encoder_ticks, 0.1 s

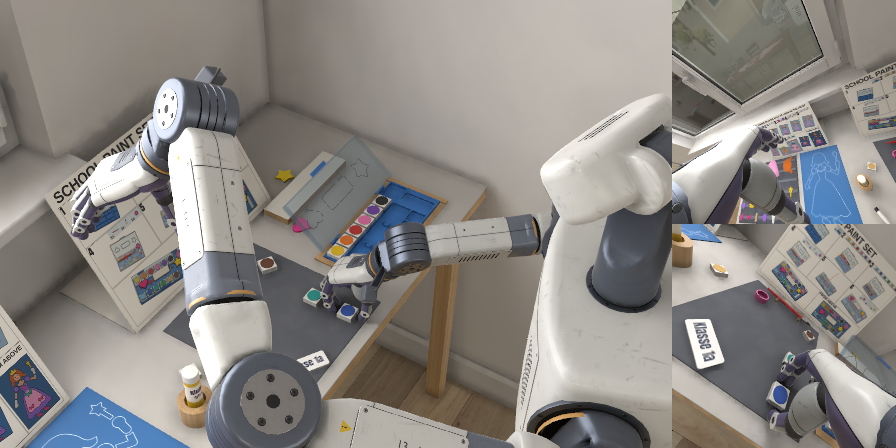R joints -14 43 -7 118 14 -66 46, 433 -355 16, 0 0 -100, 95 -30 0, 43, tips 15 18 124, 24 75 126, 6 76 125, -10 40 66, -21 39 60. L joints 109 9 -73 70 69 -97 57, 625 -10 518, 0 0 -100, -100 0 0, 96, tips 15 12 123, 21 -106 124, 4 -106 125, -13 -107 122, -28 -104 102. Torso joints 659. Base. Camera 204 746 1310, 16 -70 -69, -98 -21 -1
1893,2538,1969,3391,2203,1299,2571,43,15,18,124,24,75,126,6,76,125,-10,40,66,-21,39,60,3293,2155,1219,2845,2830,946,2695,96,15,12,123,21,-106,124,4,-106,125,-13,-107,122,-28,-104,102,659,0,0,2048

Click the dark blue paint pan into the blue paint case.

1892,2538,1969,3391,2203,1299,2571,33,15,23,124,24,69,126,6,71,125,-10,41,66,-21,39,60,3293,2155,1219,2846,2830,946,2695,96,15,12,123,21,-106,124,4,-106,125,-13,-107,122,-28,-104,102,659,0,0,2048
